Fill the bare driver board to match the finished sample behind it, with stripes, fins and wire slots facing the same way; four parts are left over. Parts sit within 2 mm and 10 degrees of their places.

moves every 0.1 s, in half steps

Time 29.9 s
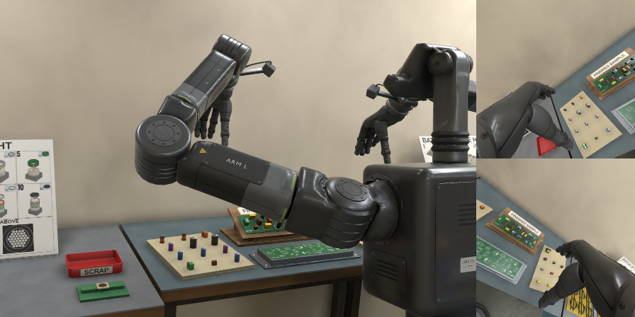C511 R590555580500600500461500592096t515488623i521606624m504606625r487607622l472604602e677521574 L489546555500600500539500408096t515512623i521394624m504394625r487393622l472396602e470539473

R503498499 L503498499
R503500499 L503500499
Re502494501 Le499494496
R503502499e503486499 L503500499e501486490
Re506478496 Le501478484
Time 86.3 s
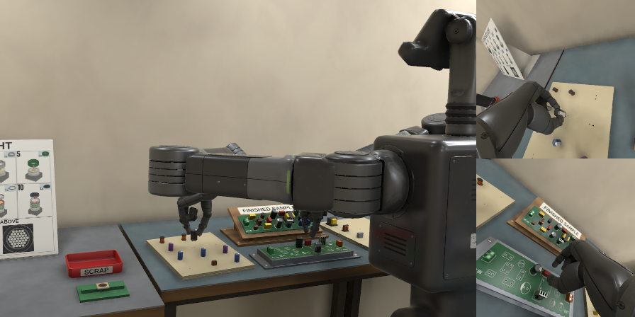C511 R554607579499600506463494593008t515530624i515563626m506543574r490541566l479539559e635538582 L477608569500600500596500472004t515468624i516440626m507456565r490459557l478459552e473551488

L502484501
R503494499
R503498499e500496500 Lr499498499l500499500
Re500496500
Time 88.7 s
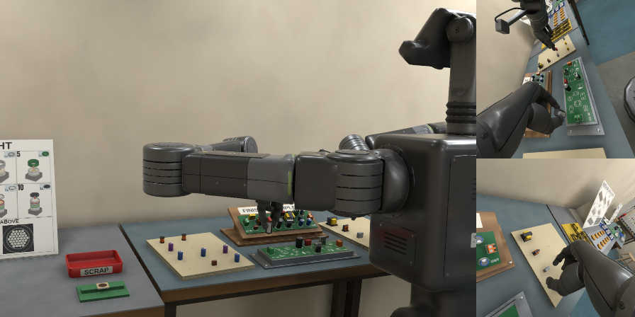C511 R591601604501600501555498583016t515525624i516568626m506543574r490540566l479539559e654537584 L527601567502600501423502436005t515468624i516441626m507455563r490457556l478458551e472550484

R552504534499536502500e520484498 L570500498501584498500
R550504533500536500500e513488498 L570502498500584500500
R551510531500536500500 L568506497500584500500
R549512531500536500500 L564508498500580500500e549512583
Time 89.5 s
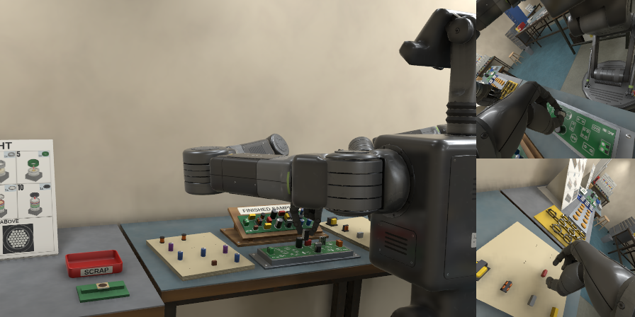C511 R608606615500600500585500553016t515525624i516568626m506543574r490540566l479539559e660538584 L550604567502600499404503529005t516468624i516441626m507455563r490457556l478458551e488556512

R504502501500504500500 L506502496500510500500
hold
hold
hold
hold
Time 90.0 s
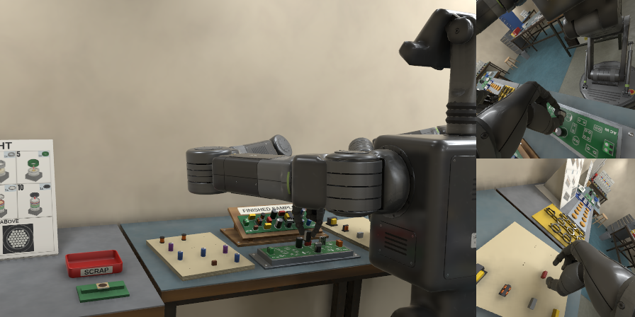C511 R609606616500600500586500551016t515525624i516568626m506543574r490540566l479539559e660538584 L551604566502600498406503533005t516468624i516441626m507455563r490457556l478458551e489556513

L500498500
hold
R497496497
hold
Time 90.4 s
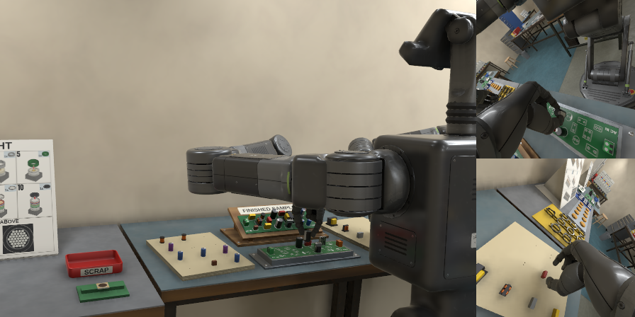C511 R608606616500600500586500551016t515525624i516568626m506543574r490540566l479539559e660538584 L551604566502600498406503533005t516468624i516441626m507455563r490457556l478458551e489556513

hold
R501498498
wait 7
R501508498 L501508498
R501520496 L501520496
R501532496 L499526496
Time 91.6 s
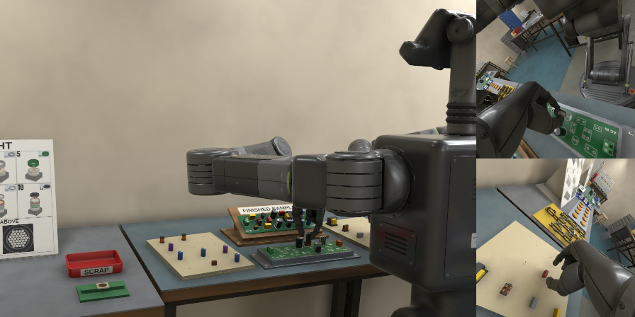C511 R608608615500600500586500551016t515525624i516568626m506543574r490540566l479539559e660539584 L551606566502600498406503533005t516468624i516441626m507455563r490457556l478458551e489557513

R501534498 L499522497
R501530498 L500516500
R501526498 L501512498
R501518498 L503508499
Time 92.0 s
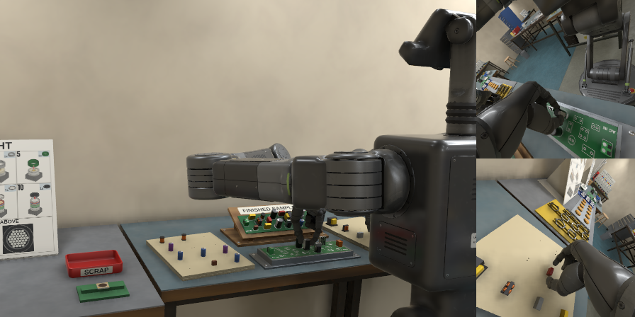C511 R608615615500600500586500551016t515525624i516568626m506543574r490540566l479539559e659543584 L551610566502600498406503533005t516468624i516441626m507455563r490457556l478458551e489559513

R501508498 L503506499
R501502498 L503504499
L501504498
hold
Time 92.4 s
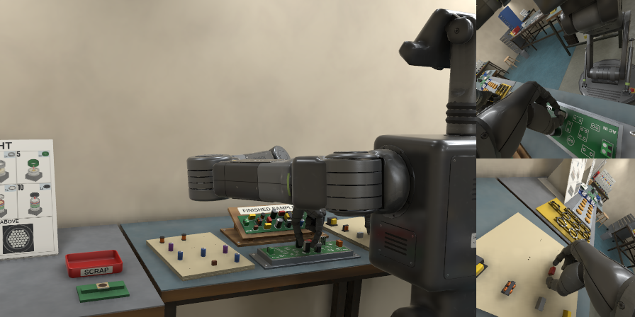C511 R608616615500600500586500551016t515525624i516568626m506543574r490540566l479539559e659544584 L551611566502600498406503533005t516468624i516441626m507455563r490457556l478458551e489560513

hold
hold
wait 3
L499498496
hold
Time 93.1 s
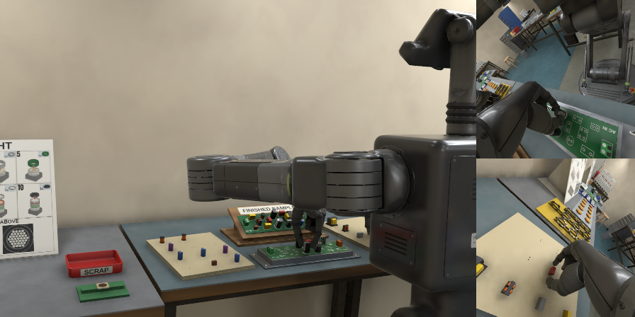C511 R608616615500600500586500551016t515525624i516568626m506543574r490540566l479539559e659544584 L551612566502600498406503533005t516468624i516441626m507455563r490457556l478458551e489560513

hold
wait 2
L501500498
L501502498
hold
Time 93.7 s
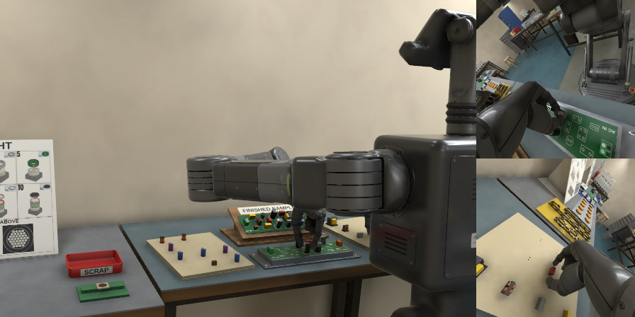C511 R608616615500600500586500551016t515525624i516568626m506543574r490540566l479539559e659544584 L551612566502600498406503533005t516468624i516441626m507455563r490457556l478458551e489560513

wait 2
Rt500505500i500494500 Lt501492498i501509497
Lt500499500i500501500
Rt500505500i500494500 Lt500501500i500499500
Rt499504500i500494500 Lt500501500i500498500
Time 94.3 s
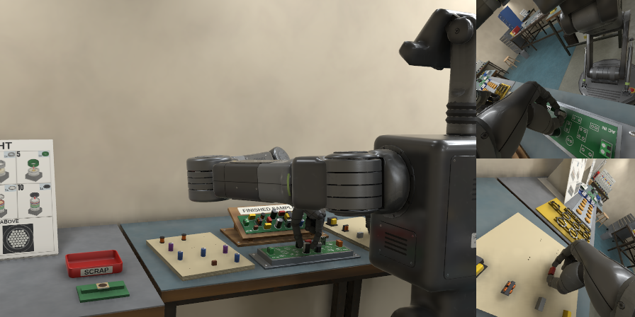C511 R608616615500600500586500551008t515530624i516562626m506543574r490540566l479539559e659544584 L551612566502600498406503533007t516469624i516439626m507455563r490457556l478458551e489560513

Rt500504500i501494500 Lt500502500i500498500
Rt500501500i500498499 Lt501502500i500497500
R501498498t500505498i501492497m500500499r500500499 Lt500505500i499494500m500500503r500502504l501502502
Rt501512496i502486495m500500497r500500497l500500497 Lt500504500m500500505l500501503
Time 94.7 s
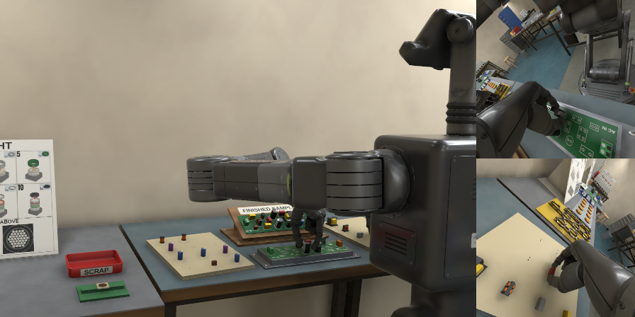C511 R608616615500600500586500551006t515530624i516560626m506544574r490540566l479539559e659544584 L551612566502600498406503533012t516472624i516436626m507455564r490457556l478458552e489560513

Rt502518494i503482493 Lt499502500m500500506r500502507l501502505
Ri503483494m500500497r500500497l501500497 Lr500500504l500501503
R501496498m500500497r500500497l501501498 L499496497m499499504r500500504
R501492498m500500497l501501498 L499490497m499500502l500500502
